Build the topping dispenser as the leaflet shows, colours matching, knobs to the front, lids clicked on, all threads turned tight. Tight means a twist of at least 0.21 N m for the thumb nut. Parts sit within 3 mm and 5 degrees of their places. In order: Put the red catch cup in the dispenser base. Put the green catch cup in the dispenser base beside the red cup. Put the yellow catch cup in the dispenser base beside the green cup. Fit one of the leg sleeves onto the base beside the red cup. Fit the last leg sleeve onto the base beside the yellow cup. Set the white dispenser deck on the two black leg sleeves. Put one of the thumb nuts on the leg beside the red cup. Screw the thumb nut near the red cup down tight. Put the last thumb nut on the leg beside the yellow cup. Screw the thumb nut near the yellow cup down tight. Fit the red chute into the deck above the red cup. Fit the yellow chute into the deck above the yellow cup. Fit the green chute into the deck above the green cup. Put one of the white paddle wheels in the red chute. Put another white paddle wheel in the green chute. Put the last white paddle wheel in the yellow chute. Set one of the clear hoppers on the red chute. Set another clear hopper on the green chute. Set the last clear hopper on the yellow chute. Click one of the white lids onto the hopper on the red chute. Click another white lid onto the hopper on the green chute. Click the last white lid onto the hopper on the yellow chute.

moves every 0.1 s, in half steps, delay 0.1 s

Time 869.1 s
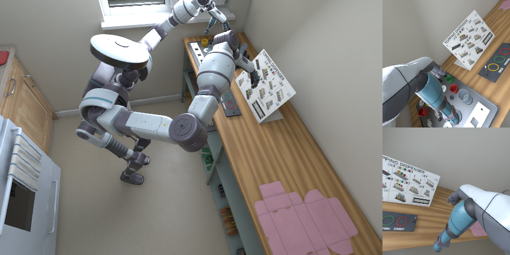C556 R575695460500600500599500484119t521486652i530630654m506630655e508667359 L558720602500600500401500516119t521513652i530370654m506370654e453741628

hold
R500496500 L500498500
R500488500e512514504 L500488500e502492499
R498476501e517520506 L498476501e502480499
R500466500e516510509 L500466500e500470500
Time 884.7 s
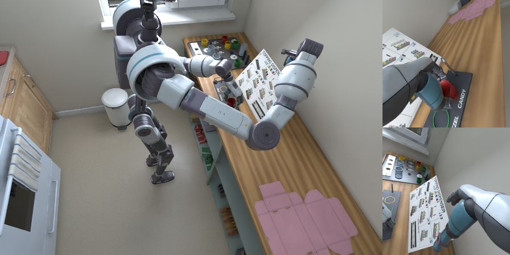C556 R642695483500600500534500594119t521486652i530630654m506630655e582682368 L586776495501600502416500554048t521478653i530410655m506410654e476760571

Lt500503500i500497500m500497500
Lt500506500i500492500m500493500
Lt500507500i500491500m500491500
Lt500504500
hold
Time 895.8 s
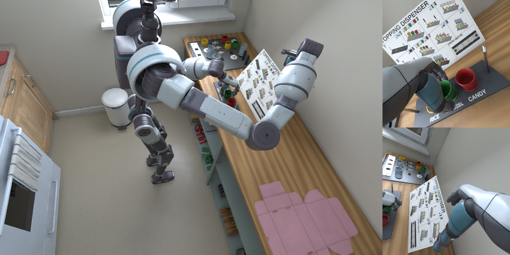C556 R642695483500600500534500594119t521486652i530630654m506630655e582682368 L582775513501600501402501479064t521484653i530400655m506400655e465766564

L496426517498492501500e537488507
Re501494497 L490424547500488500500e526482522
L483438577501486502500e505482535
L479454596501484502500e484482543
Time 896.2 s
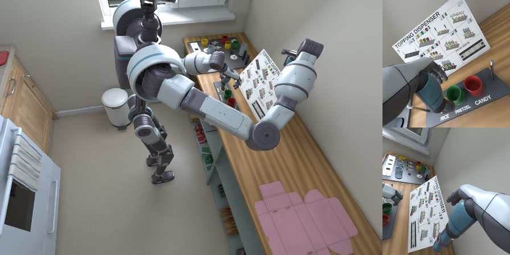C556 R643696483500600500534500594119t521486652i530630654m506630655e582682368 L581761517501600500404501474067t521486653i530398655m506398655e471764566

L475474606501484502500e467484547
L474488609500484500500e455486550
L476494610500484500500e450486549
L476498610501482502500e449484546
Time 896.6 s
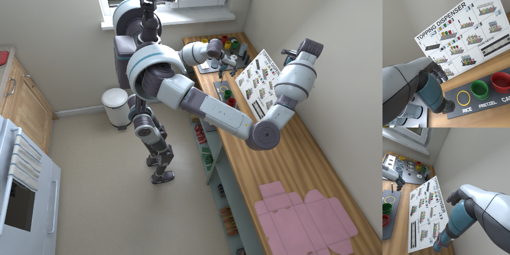C556 R642695483500600500534500594119t521486652i530630654m506630655e582682368 L576754539501600500407501463067t521486653i530398655m506398655e464761576

L474498611503482501500
L474500611502484499500
L474502609500484500500
L474498611500482500500
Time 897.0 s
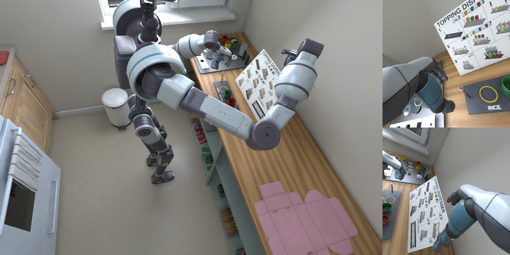C556 R642695483500600500534500594119t521486652i530630654m506630655e582682368 L571754563501600500412501452067t521486653i530398655m506398655e453757585

L474498611501482502500
L474502609503484501500
L475500608502484499500
L474498611502484499500e460476530
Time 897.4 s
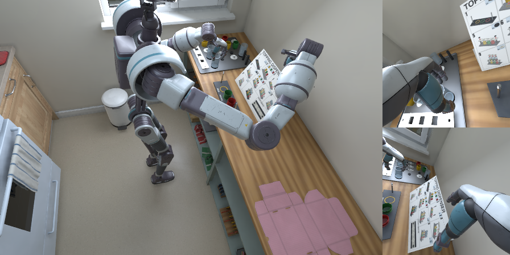C556 R642695483500600500534500594119t521486652i530630654m506630655e582682368 L565754586500600500419500441067t521486653i530398655m506398655e443753592

L474498611500484500500e465474531
L474500611500482500500
L475500608502482499500
L475500608503484501500
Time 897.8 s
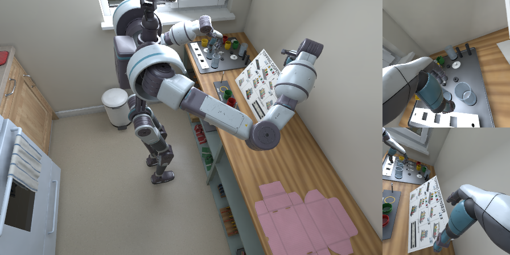C556 R642695483500600500534500594119t521486652i530630654m506630655e582682368 L560754610500600499427500432067t521486653i530398655m506398655e436748597

L474500609503484501500
L474502609502484499500
L474504611502484499500
L474508611500482500500
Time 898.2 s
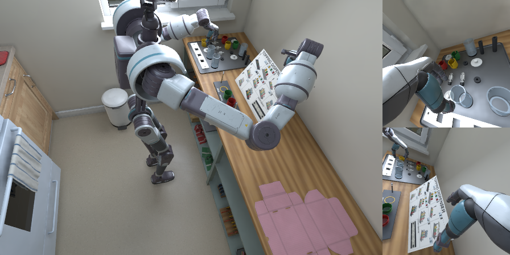C556 R643695483500600500534500594119t521486652i530630654m506630655e582682368 L554754633500600500436500423067t521486653i530398655m506398655e431744601

L475518606500482500500
L477540597502484499500e490492508
L481556584503484501500e492498501
L487560554503488501500
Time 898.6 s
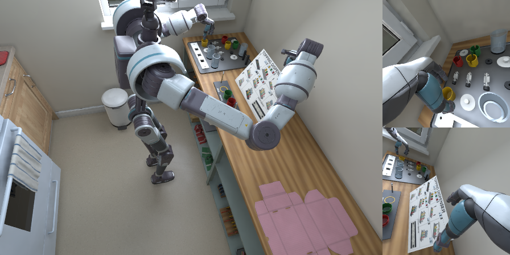C556 R642695483500600500534500594119t521486652i530630654m506630655e582682368 L549758656500600499446499416067t521486653i530398655m506398655e429741604

L495548526502492499500
L498532505
hold
L501500497
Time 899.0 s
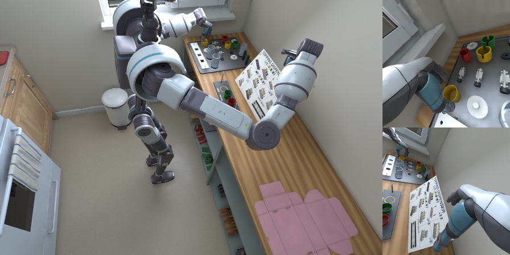C556 R642695483500600500534500594119t521486652i530630654m506630655e582682368 L547769663500600499451499413067t521486653i530398655m506398655e429743602

hold
hold
hold
L502510499
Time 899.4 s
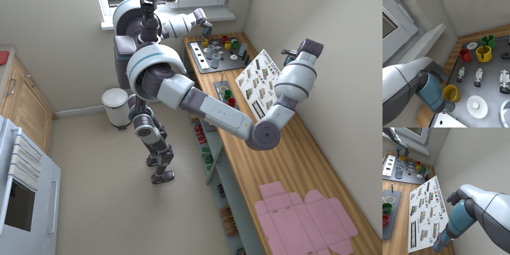C556 R642695483500600500534500594119t521486652i530630654m506630655e582682368 L547769663500600500451500413067t521486653i530398655m506398655e429743602

L501522497
L499534498
L500540500
L500536500
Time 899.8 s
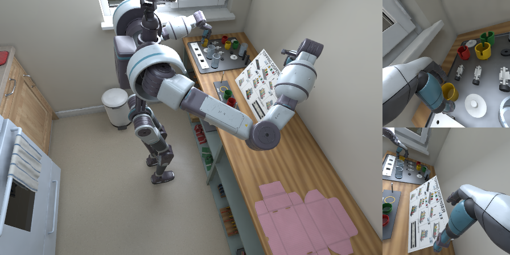C556 R642695483500600500534500594119t521486652i530630654m506630655e582682368 L547774663500600499451499413067t521486653i530398655m506398655e429744601

L500528500
L500514500
hold
hold
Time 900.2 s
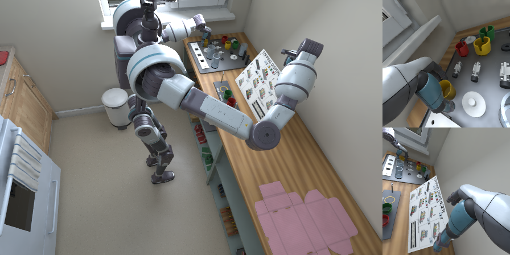C556 R642695483500600500534500594119t521486652i530630654m506630655e582682368 L547779663500600500451500413067t521486653i530398655m506398655e428746599

Lt500497500i500502500m500502500
Lt500494500i500505500m500505500
Lm500505500
Lt500495500i500505500m500505500
Lt500496500i500505500m500505500
Li500505500m500505500
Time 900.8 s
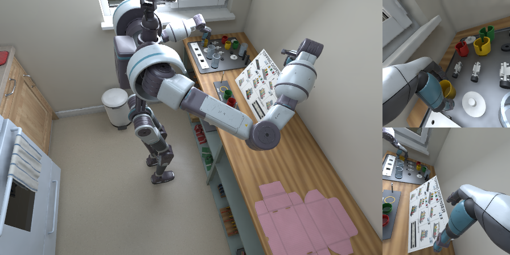C556 R642695483500600500534500594119t521486652i530630654m506630655e582682368 L547779663500600500451500413057t521481653i530403655m506403655e428746599

Lt500497500i500506500m500505500
Lt500497500i500506500m500505500
Lt500496500i500506500m500505500
Lt500499500i500501500m500501500
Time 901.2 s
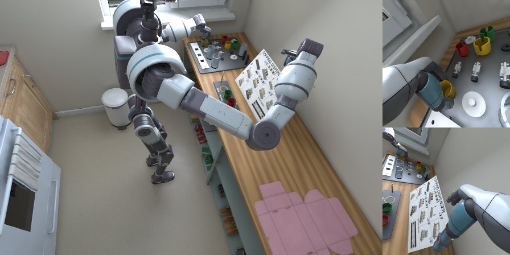C556 R642695483500600500534500594119t521486652i530630654m506630655e582682368 L547779663500600500451500413048t521478653i530410655m506409655e428746599

Lt500495499i500503499
Lt501490499i500506499m500502499
L500498500t501487498i500508498m500503498
L500482500m500504499
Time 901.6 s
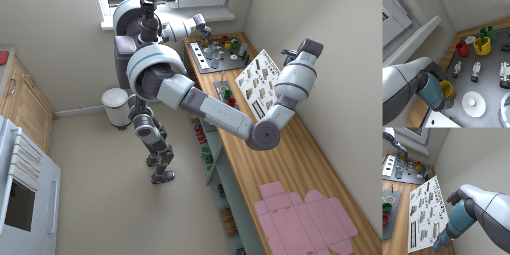C556 R642695483500600500534500594119t521486652i530630654m506630655e582682368 L547779663500600500451500413046t521477653i530411655m506410655e428746599

L501460497500504500500t501487498i500509498m500505499
L505432485500512500500
L506412472500520500500
L511408451500524500500
